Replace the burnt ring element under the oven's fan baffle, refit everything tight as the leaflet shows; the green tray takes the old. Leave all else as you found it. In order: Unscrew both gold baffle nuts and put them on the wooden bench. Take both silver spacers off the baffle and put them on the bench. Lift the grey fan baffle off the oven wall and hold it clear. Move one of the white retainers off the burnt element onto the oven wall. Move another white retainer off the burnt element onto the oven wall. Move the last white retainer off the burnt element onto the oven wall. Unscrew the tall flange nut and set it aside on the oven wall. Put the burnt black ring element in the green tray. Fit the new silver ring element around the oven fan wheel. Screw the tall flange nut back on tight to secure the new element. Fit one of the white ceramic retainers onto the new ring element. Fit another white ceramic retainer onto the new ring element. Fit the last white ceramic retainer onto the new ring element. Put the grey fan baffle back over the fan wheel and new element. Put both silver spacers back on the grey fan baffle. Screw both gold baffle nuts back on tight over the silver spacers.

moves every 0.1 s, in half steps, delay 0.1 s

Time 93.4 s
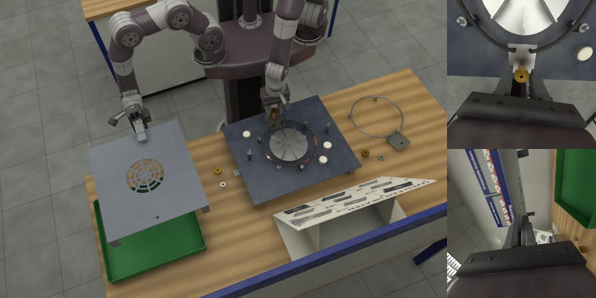C559 R416763415533494406502600494008e413700478 L527793461500600500402500480032e542673488

L503498503500406500500
L503498503500386500500
L503498503499382498500
L503498503499382498500
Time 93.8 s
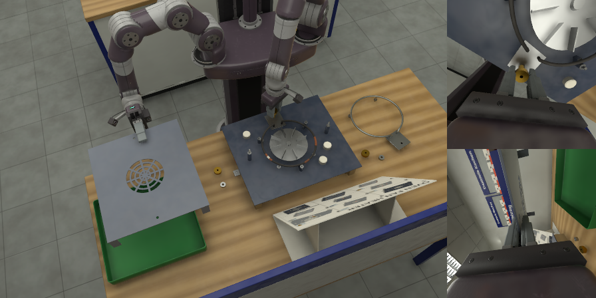C559 R416763415533494406502600494008e413700478 L527793461500600500438500422027e542673488

L503498503500384500500
L503498503500386500500
L503498503500382500500
L503498503500384500500
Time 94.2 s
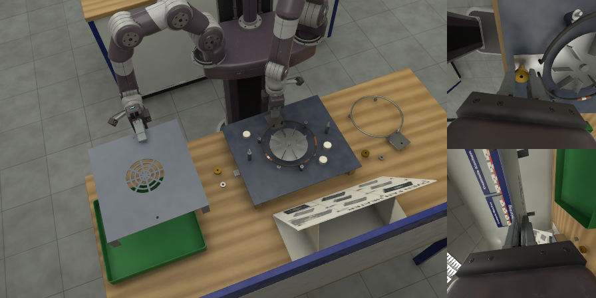C559 R416763415533494406502600494008e413700478 L527793461500600500533500406027e542673488

L503498503499384498500
L503498503499384498500
L503498503500386500500
L503498503500384500500
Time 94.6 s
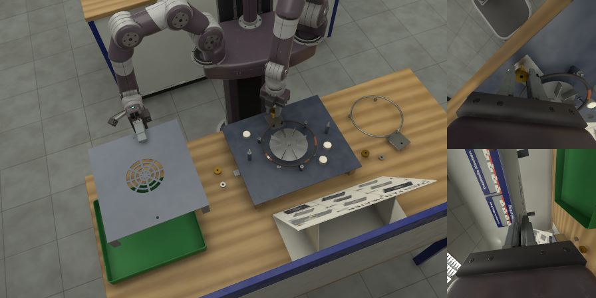C559 R416763415533494406502600494008e413700478 L527793462500600500594500466027e542673488

L503498503500384500500
L503498503500384500500
L503498503499384498500
L503498503500384500500
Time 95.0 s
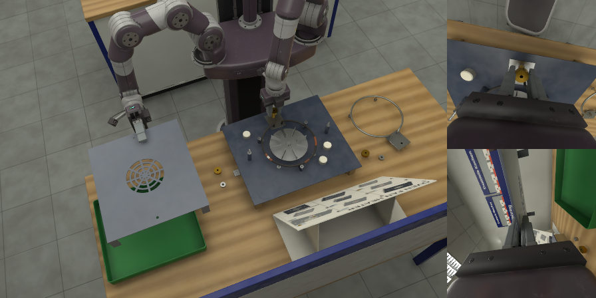C559 R416763415533494406502600494008e413700478 L527792462500600500586500552027e542673488

L503498503500382500500
L503498503502384499500
L503498503500384500500
L503498503500386500500
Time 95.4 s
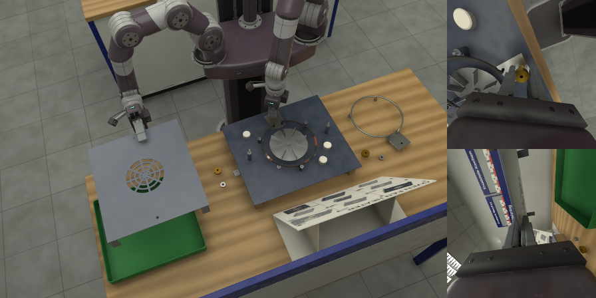C559 R416763415533494406502600494008e413700478 L527792461500600500513500599027e542673488

L503498503500384500500
L503498503500384500500
L503498503500390500500
L503498503500432500500
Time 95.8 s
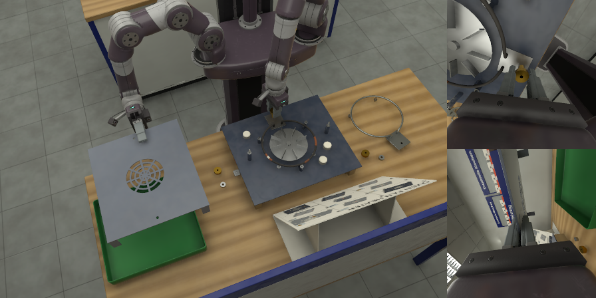C559 R416763415533494406502600494008e413700478 L527792461500600500433500574027e542673488

L503498503500476500500
hold
hold
L503498503500550500510
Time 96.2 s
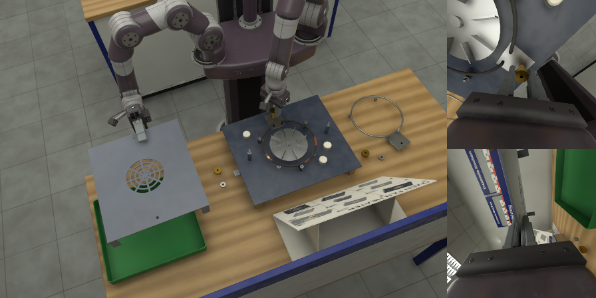C559 R416763415533494406502600494008e413700478 L527792461500600500425500566027e542673488

L503498503500600500508
L503498503500614500500
L501500502500616500500
L501500502500616500500
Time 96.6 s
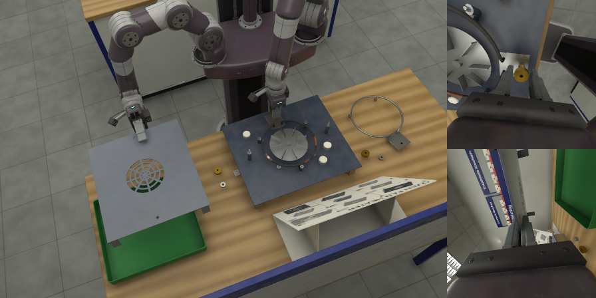C559 R416763415533494406502600494008e413700478 L527792462500600500498500600035e542673488

L501498502500616500500
L503498503500616500500
L503498503500618500500
L501498502501618502500
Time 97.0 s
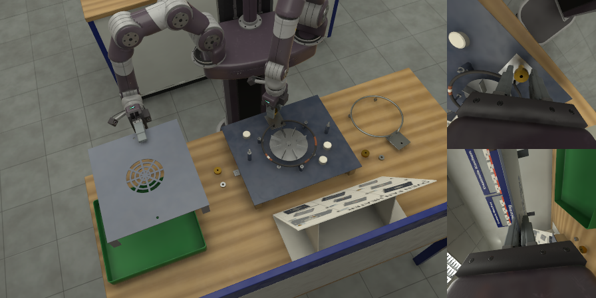C559 R416763415533494406502600494008e413700478 L527792462500600500577500564035e542673488

L501498502501614502500
L503498503500614500500
L503498503500616500500
L500500503500614500500
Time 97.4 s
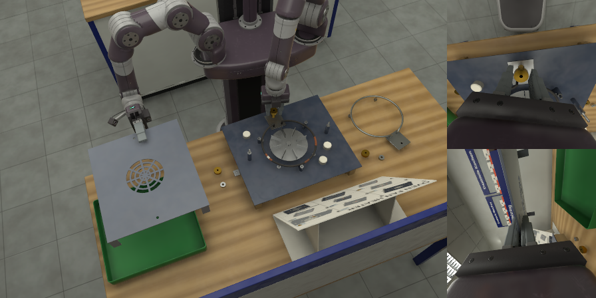C559 R416763415533494406502600494008e413700478 L527792462500600500598500481035e542673488

L501500502500616500500
L503498503500616500500
L503498503500618500500
L501498502500618500500
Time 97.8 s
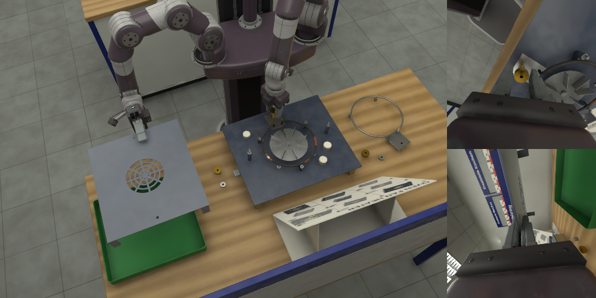C559 R416763415533494406502600494008e413700478 L527792462500600500546500411035e542673488

L501498502500614500500
L503498503500616500500
L503500503501616502500
L501500502501616502500
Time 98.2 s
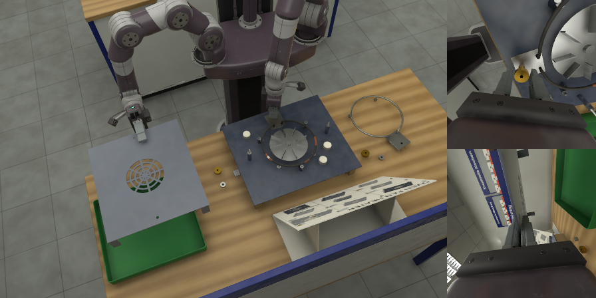C559 R416763415533494406502600494008e413700478 L527792462500600500460501409035e542673488

L501498502498614501500
L503498503498616501500
L503498503500608500500
L503498503500566500500
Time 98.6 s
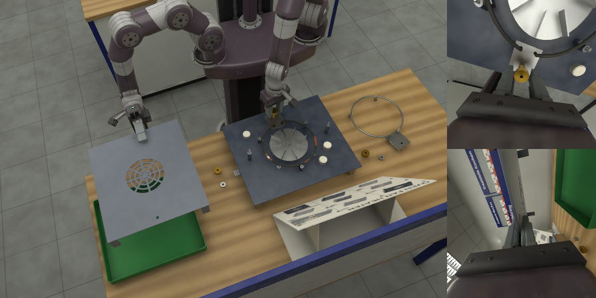C559 R416763415533494406502600494008e413700478 L527792461500600500404500471035e542673488

L501498502498522501500
hold
L503498503500500500500
hold
L500500503500492500465
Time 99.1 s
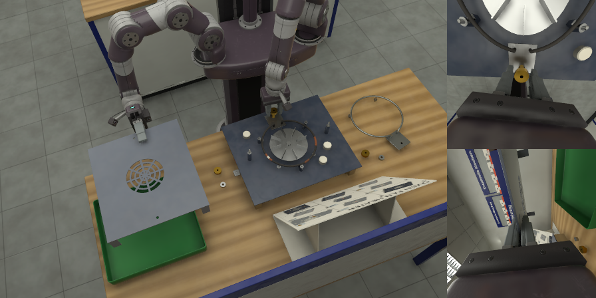C559 R416763415533494406502600494008e413700478 L527792462500600500402500481035e542673488

L500500503500450500500
L503498503500406500500
L503498503500386500500
L503498503500384500500
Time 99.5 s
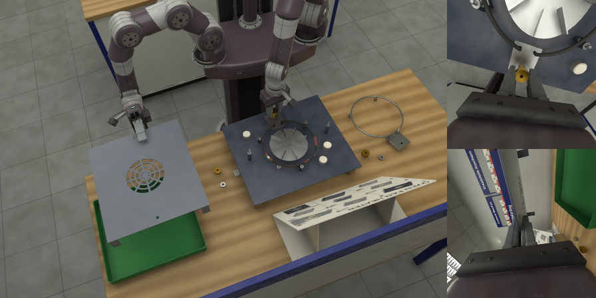C559 R416763415533494406502600494008e413700478 L527792462500600500422500437027e542673488

L503498503499384498500
L503498503499384498500
L503498503500384500500
L503498503500384500500
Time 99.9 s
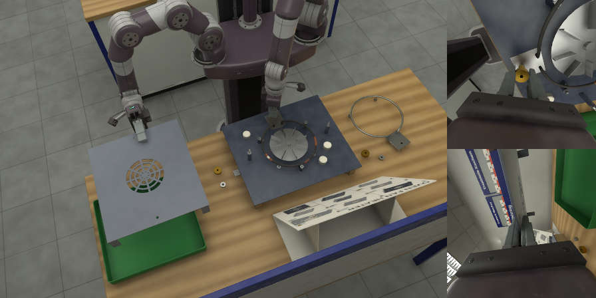C559 R416763415533494406502600494008e413700478 L527792461500600500500500400027e541673488

L503498503500384500500
L503498503500384500500
L503498503500382500500
L503498503500384500500
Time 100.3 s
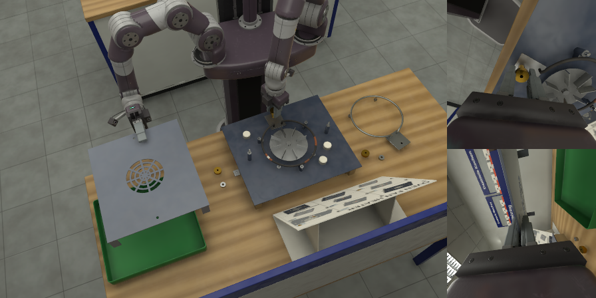C559 R416763415533494406502600494008e413700478 L527792461500600500578500437027e542673488

L503498503500384500500
L503498503500384500500
L503498503499386498500
L503498503499384498500
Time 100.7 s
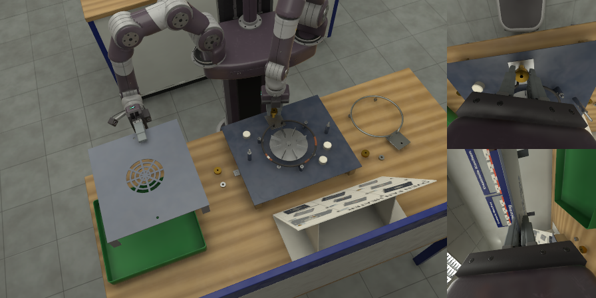C559 R416763415533494406502600494008e413700478 L527792461500600500598500521027e542673488

L503498503500384500500
L503498503500384500500
L503498503500382500500
L501498504500384500500
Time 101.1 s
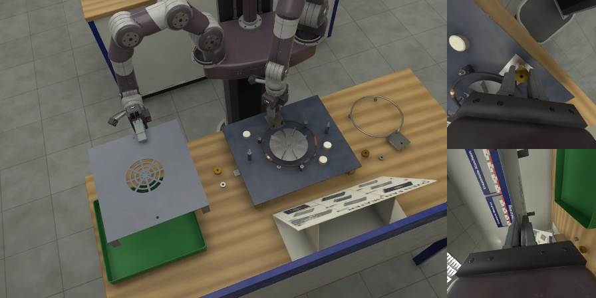C559 R416763415533494406502600494008e413700478 L527792461500600500544500590027e542673488

L500498503500384500500
L501498502499384498500
L503498503499386498500
L503496503500392500500
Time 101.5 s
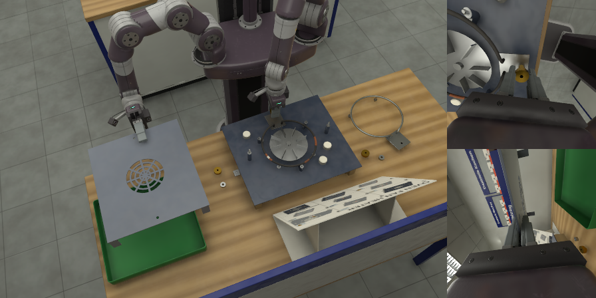C559 R416763415533494406502600494008e413700478 L527792461500600500468500595027e542673488

L501494502500432500500
L501492502
hold
L501496504498500501500
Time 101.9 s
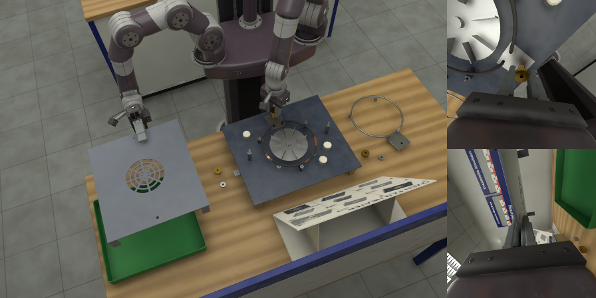C559 R416763415533494406502600494008e413700478 L527791461500600500426500567027e542672489

hold
L503498503500500500500
hold
L501490502
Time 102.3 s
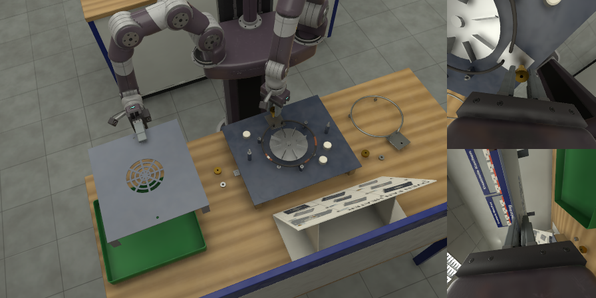C559 R416763415533494406502600494008e413700478 L527791462500600500426500567027e542672489

L501480502500504500500
L498476501500522500500
L496478501500542500500
L487482498500556500500
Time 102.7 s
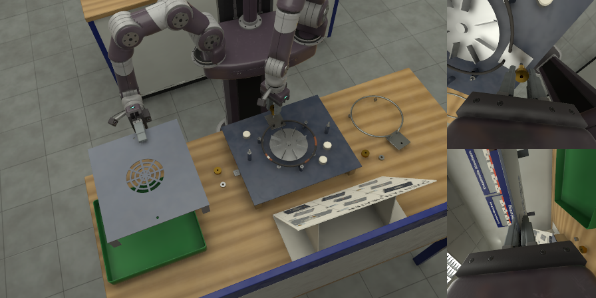C559 R416763415533494406502600494008e413700478 L526787461500600500438500578027e543670492

L482488495500564500500
L479494494501566502500
L479498494501568502500
L479500494498568501500
